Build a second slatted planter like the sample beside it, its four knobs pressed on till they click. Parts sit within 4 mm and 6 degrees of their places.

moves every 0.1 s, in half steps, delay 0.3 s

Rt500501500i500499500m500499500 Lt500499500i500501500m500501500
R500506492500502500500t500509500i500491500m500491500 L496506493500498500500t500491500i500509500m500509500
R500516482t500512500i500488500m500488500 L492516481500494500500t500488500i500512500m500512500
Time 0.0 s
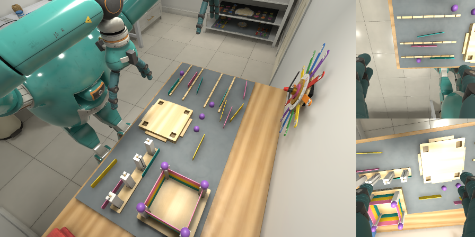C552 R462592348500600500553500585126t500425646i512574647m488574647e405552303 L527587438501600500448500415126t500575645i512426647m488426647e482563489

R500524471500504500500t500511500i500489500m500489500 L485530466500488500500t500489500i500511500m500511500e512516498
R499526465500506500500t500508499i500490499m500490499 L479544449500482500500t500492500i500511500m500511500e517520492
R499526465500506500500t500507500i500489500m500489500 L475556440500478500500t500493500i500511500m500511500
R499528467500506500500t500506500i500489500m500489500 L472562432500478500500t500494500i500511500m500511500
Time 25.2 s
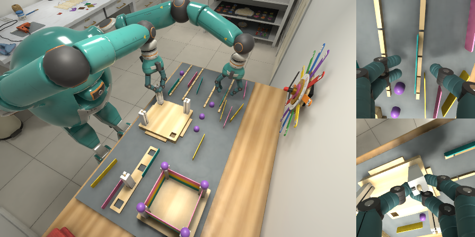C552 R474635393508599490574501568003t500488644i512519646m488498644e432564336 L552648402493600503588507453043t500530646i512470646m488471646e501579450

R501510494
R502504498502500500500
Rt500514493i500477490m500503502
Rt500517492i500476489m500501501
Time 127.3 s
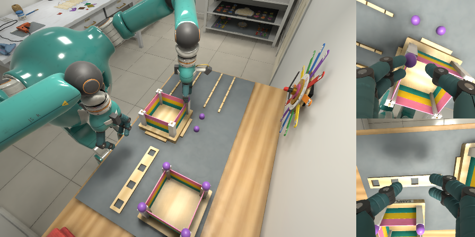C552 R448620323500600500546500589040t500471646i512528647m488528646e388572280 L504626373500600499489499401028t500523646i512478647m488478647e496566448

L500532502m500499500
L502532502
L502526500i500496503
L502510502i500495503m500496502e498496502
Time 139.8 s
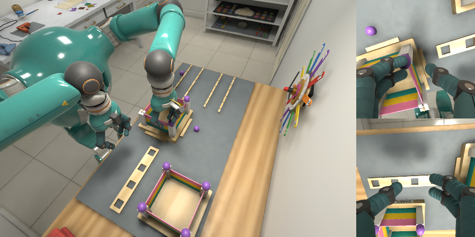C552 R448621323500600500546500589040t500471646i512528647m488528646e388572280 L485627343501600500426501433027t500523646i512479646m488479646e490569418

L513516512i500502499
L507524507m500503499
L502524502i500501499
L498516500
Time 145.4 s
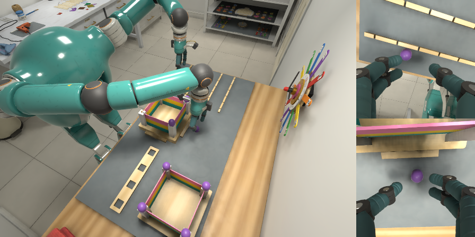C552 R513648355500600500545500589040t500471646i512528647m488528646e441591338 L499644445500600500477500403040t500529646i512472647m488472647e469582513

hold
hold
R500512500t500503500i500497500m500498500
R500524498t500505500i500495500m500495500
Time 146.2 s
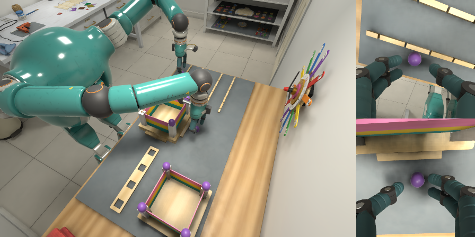C552 R513653355500600500545500589034t500474646i512525647m488525646e441593337 L500650448500600500479500402040t500529646i512472647m488472647e466584515

Rt500505500i500495500m500495500
Rt500505500i500495500m500495500
R500500500t500505500i500495500m500495500
Rt500501500i500498500m500495500
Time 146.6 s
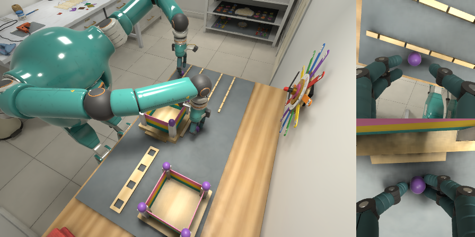C552 R513657355500600500545500589022t500480646i512520647m488519646e441596336 L500650448500600500479500402040t500529646i512472647m488472647e466584515

Rt500502499i500498499m500499500
Rt500506497i500496498m500497498
R500500500t500509497i500494498m500495498
R500486500t500507498i500496499m500496499
R500470500t500505498m500497499
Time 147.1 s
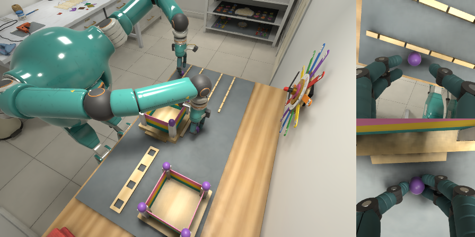C552 R513657355500600500545500589017t500482646i512517647m488516647e441596336 L500650448500600500479500402040t500529646i512472647m488472647e466584515

R500450500t500503499i500497499m500498499
R500434500i500497499
R496414499t500502499i500498499m500498499
R488400500
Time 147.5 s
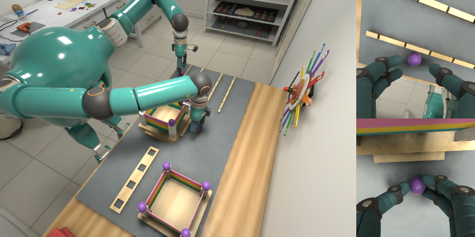C552 R513654355500600500545500589016t500484645i512517647m488516647e441594336 L500650448500600500479500402040t500529646i512472647m488472647e466584515

R472404504500492500500e481438475
R454418505500486500500m500499500
R436442505500484500500
R422464508500484502500i500499500
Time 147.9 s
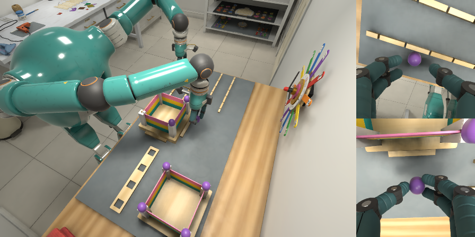C552 R512636355500600500545500589017t500483645i512517647m488516646e440586338 L500650448500600500479500402040t500529646i512472647m488472647e466584515

R408476509502484502500t500502500e461472418
R398482511502482502500e455474421
R394488510502480502500e455482428
R392496510502480502500e456488436
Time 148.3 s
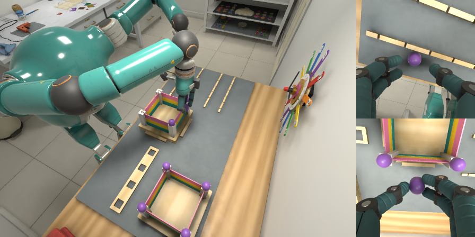C552 R500622356501600500535500594017t500483645i512517647m488517647e433575323 L500650448500600500479500402040t500529646i512472647m488472647e466584515

R396506509502482502500e460494445
R404516510500482502500e466500454
R428526509500486502500e477506468
R458530506502492502500
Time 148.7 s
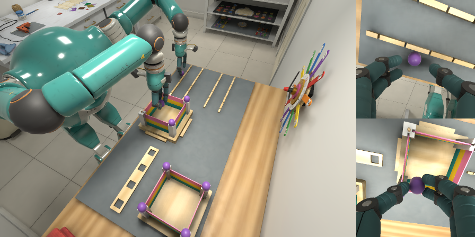C552 R477619359501600501521499598017t500483646i512517647m488517647e423570307 L500650448500600500479500402040t500529646i512472647m488472647e466584515

R484524501503496504500
R496510501500498502500
hold
hold
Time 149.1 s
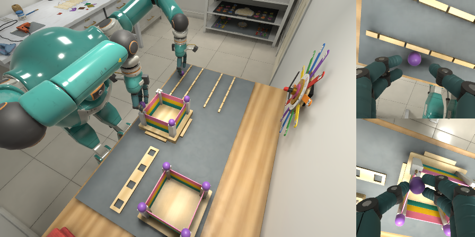C552 R462624361501600502511498599017t500483646i512517647m488517647e417571300 L500650448500600500479500402040t500529646i512472647m488472647e466584515

R500502500 L500502500t500499500i500501500m500502500
R496510501t500505498i500496499m500496499 L500512500t500495500i500505500m500506500
R492520502498500500500t500508497i500493498m500494498 L498522500
R494520499t500509497m500493498 L498528500t500495500i500505500m500506500
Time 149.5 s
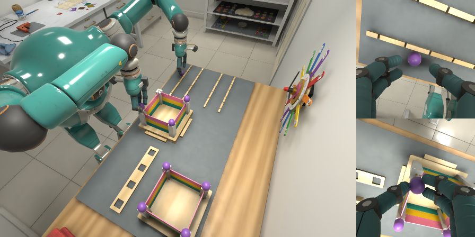C552 R461625361500600502510498599017t500483646i512517647m488517647e418572300 L500650448500600500479500402040t500529646i512472647m488472647e466584515

R498516500t500509497i500493498 L500526500500502500500t500495500i500505500m500506500
R500514500m500493498 L500522500t500495500i500505500m500506500
R500514500 L500516500500500500500t500495500i500505500m500506500
R500512500 Lt500495500i500505500m500506500
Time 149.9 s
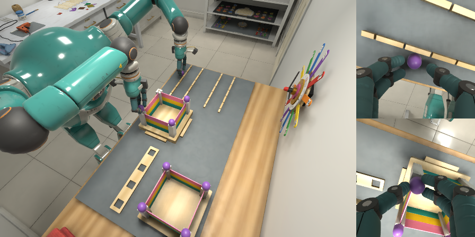C552 R460628361500600501510499599015t500484645i512516647m488516647e418573299 L499654448500600500479500402030t500524646i512476647m488478647e467584515

R500508500 Lt500495500i500505500
R502504500 Lt500494500i500505500m500507499
Lt500499499i500500499m500508499
Li500500499
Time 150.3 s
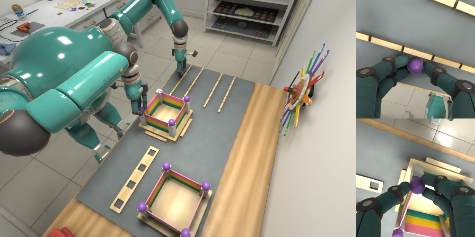C552 R460631361500600501510499599015t500484645i512516647m488516647e418575299 L499657448500600500479500402021t500520646i512482647m488482647e467584515

Lt500498499i500502499m500501499
Rt500506498i500495498m500495498 Lt500494499i500505499m500502499
Rt500502499i500498499m500498499 Lt500490497i500507498m500504498
R500500500t500499500i500501500m500501500 Lt500489497i500509498m500506498
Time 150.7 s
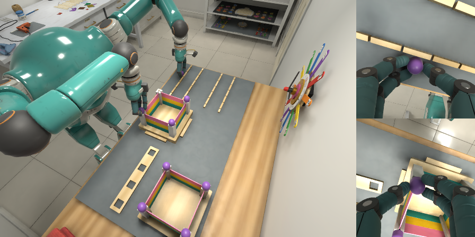C552 R460632361500600501510499599015t500484645i512516647m488516647e418575299 L499657448500600500479500402017t500519646i512482647m488488647e467584515

Rt500498500i500502500m500502500
R500496502t500497500i500504500m500504500
R502484502t500496500i500505500m500505500
R502470500t500495500
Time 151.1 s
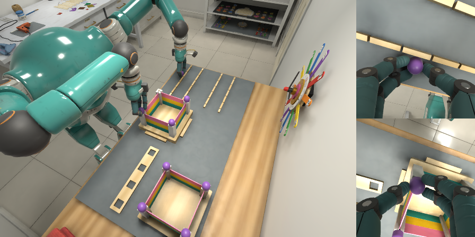C552 R460631361500600501510499599016t500483646i512517646m488517647e418575299 L499657448500600499479499402015t500518645i512483647m488488646e467584515

R499468494
R500476488
R500488480
R499500476
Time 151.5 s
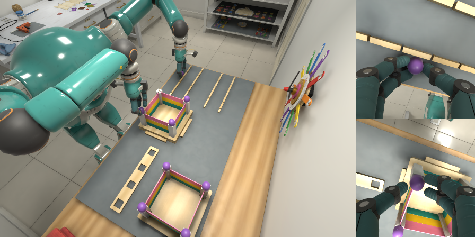C552 R460628361500600501510499599025t500479646i512521647m488521647e418574299 L499657448500600499479499402014t500518646i512484647m488489646e467584515

R499512484e490498490
R499520494e497504495
R500524500e502508498
R500526500e504512497
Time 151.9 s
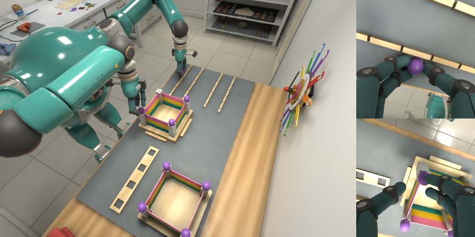C552 R459625357500600501510499599028t500477646i512522647m488522647e415573297 L499657448500600499479499402014t500518646i512484647m488489646e467584515

R500526498
R500520498i500502502
R499504496i500503503m500504503
R500486498i500504503
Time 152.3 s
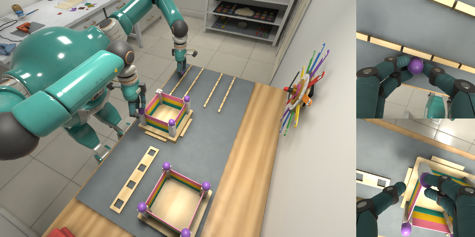C552 R459628357501600502510498599026t500477646i512520645m488520645e415573296 L499657448500600499479499402014t500518646i512484647m488489646e467583515

R502482512m500504502
R503488524m500501500
R503504524i500499499m500499499
R504516518
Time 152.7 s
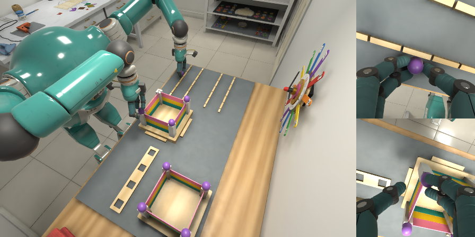C552 R459627356500600502510498599029t500477646i512522647m488522647e415573296 L499657448500600499479499402014t500518646i512484647m488489646e467583515

R504522509
R501524504
R500516500
hold
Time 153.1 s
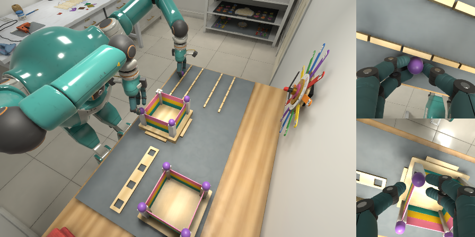C552 R460627361500600501510499599029t500477646i512522647m488523647e418573299 L499657448500600499479499402014t500518646i512484647m488489646e467583515

hold
R500506502t500505500i500496500m500496500
R502510502i500495500m500495500
R502508500t500505500
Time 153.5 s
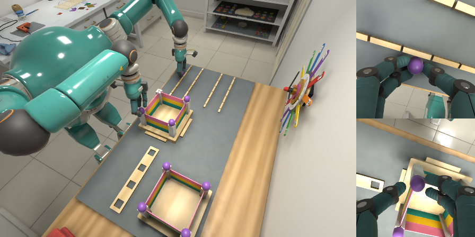C552 R460630361500600501510499599028t500477646i512522646m488522647e418574299 L499657448500600499479499402014t500518646i512484647m488489646e467583515

R502504500t500505500i500495500m500495500
R500502500t500505500i500495500m500495500
Rt500505500i500495500m500495500 Li500508497m500503499
Rt500503499i500499499m500499499
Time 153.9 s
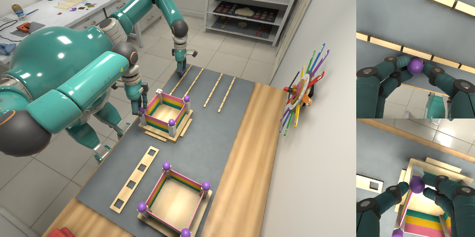C552 R460631361500600501510499599019t500482646i512518646m488518647e418575299 L499657448500600499479499402014t500518646i512484647m488489646e467583515

Rt500506497i500496498m500496498
R502498500t500510495i500494497m500493497
R500494500i500493497
R500492502i500492497m500492497
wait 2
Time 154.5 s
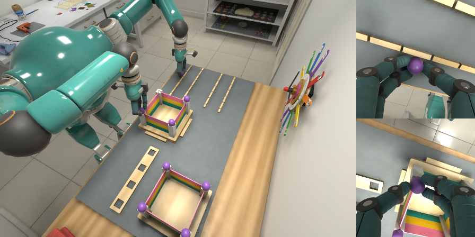C552 R460631361500600501510499599014t500485645i512516646m488516646e418575299 L499657448500600499479499402014t500518646i512484647m488489646e467583515

Ri500493498
hold
hold
hold
hold
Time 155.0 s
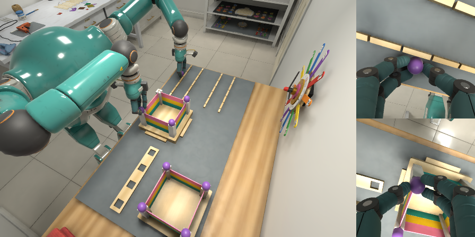C552 R460630361500600501510499599014t500485645i512515646m488516646e418575299 L499657448500600499479499402014t500518646i512484647m488489646e467583515

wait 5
R502504500t500505498i500496499m500495499 L503492504t500491497m500502499
R502508500t500501500i500499500m500499500 L500476502t500492498i500506498m500501500
R500506500t500499500i500501500m500501500 L500458498500494500500t500494498i500505498m500501500
Rt500498500i500503500m500503500 L497448495500486500500t500495498m500501500e498506502
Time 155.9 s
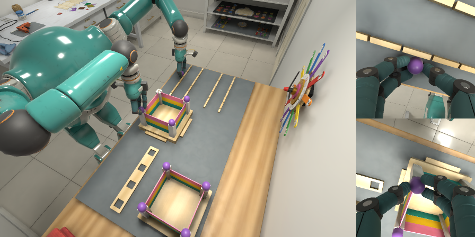C552 R460630361500600501510499599014t500485645i512515646m488516646e418575299 L499657448500600500479500402014t500518646i512484647m488489646e467583515

Rt500497500i500504500m500504500 L492448483502476500500m500501500
R500498500t500493500i500507500m500507500 L488456472502468500500t500496499i500505499
R500484500t500487500i500512500m500512500e497484505 L486464462500464500500t500497499
R497466496m500510500 L485466458500462500500i500504499
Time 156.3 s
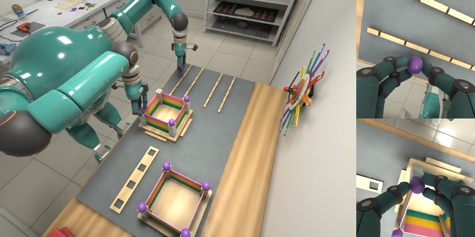C552 R460631361500600501510499599018t500483645i512517646m488518647e419575299 L499647447500600500486500401015t500517646i512483647m488488647e466584515

R486450482 L483470457500462500500
R474444462 L482472453500462500500m500501500
R457450441498500500500 L480474453500462500500
R444466428 L482474453500464500500
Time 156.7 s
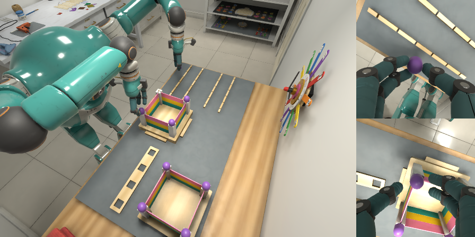C552 R459626361500600501510499599040t500471646i512528647m488528647e418573299 L496639439500600501513501401016t500518646i512483647m488487647e471581511

R442486424e426498446 L482476453498464500500
R449500431e424500450 L482478451498462500500t500497499
R466514454e452510467 L482478451500462500500
R483524479e478512482 L482478451500462502500
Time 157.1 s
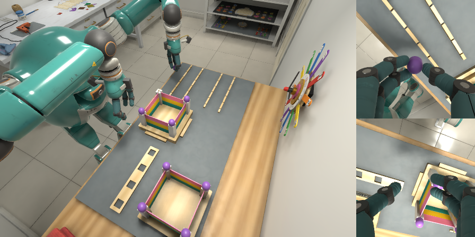C552 R449617348500600500510500599043t500469645i512530647m488530647e406569291 L492633429500600501540501408016t500518646i512483647m488487647e478578504

R497518495e494508493 L482482453500462502500
L480482453500462500500
R500500500 L480482451498462500500
L479484449498464500500e515472452
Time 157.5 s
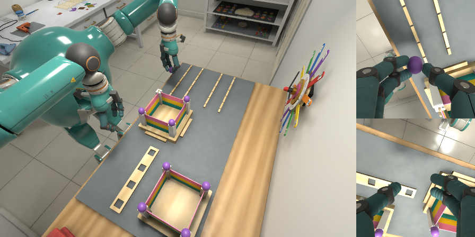C552 R443620339500600500510500599044t500469645i512530647m488530647e395571283 L487629418499600501564502423016t500518646i512483647m488487647e484574494

L481484449500464500500
L481486449500462500500
L479488449498462500500
L479490449498462500500
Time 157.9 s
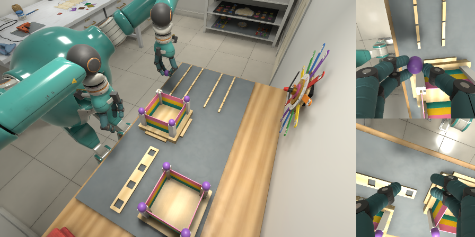C552 R443620339500600500510500599044t500469645i512530647m488530647e395571283 L483625407499600501583501444016t500518646i512483647m488487647e489569484

L479496447500464502500
L481502449500464502500
L486514462498470500500
L492522479498478500500
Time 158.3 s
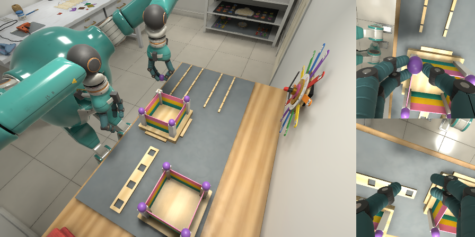C552 R443620339500600500510500599044t500469645i512530647m488530647e395571283 L478622396498600501595502469016t500518646i512483647m488487647e491564472

L494518493e500498490
L498506498500496500500e497494496
hold
hold
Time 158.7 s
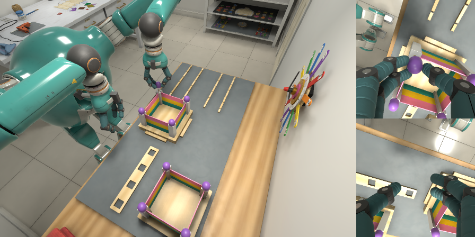C552 R443620339500600500510500599044t500469645i512530647m488530647e395571283 L475625389498600500599502489016t500518646i512483647m488487647e492562463

L503508504t500496499i500505498m500502499
L503516505t500493498i500508498m500505498
L501518504t500490497i500510497m500506497
L500516502t500490496
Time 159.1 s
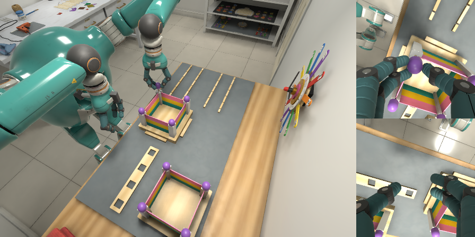C552 R443620339500600500510500599044t500469645i512530647m488530647e395571283 L475626389498600500599502490016t500518646i512483647m488487647e492561463

L500514500
L500512500
L500510500
L500508500
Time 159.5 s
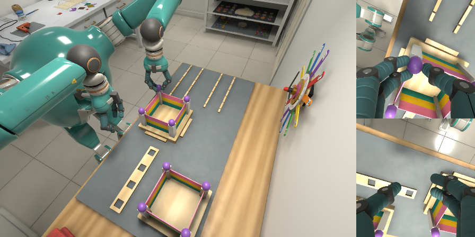C552 R443620339500600500510500599044t500469645i512530647m488530647e395571283 L475629390498600500599502489014t500517646i512483647m488489646e493563463

hold
hold
hold
Lt500495498i500505498m500502499
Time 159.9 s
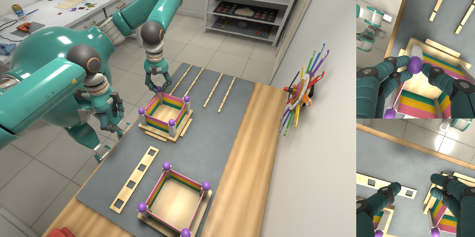C552 R443620339500600500510500599044t500469645i512530647m488530647e395571283 L475631390498600500599502489014t500517646i512483647m488489646e493563463

Lt500501500i500501500m500501500
Lt500501500i500498500m500499500
Lt500502500i500497500m500497500
Lt500503500i500496500m500496500
Lt500506500i500495500m500490500
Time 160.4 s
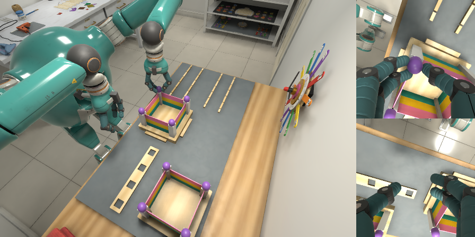C552 R443620339500600500510500599044t500469645i512530647m488530647e395571283 L475631390498600500599502489015t500518646i512483647m488488646e493564463

Lt500504499i500497499m500492500
hold
hold
hold
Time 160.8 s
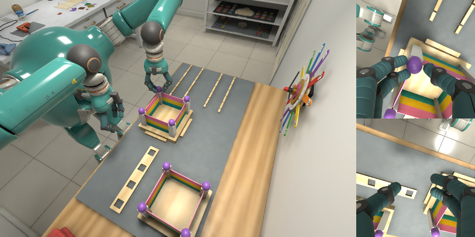C552 R443620339500600500510500599044t500469645i512530647m488530647e395571283 L475631390498600500599502489023t500521646i512479647m488484646e493564463

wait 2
L500492500i500501500
L500480500
L504472501
L510474500
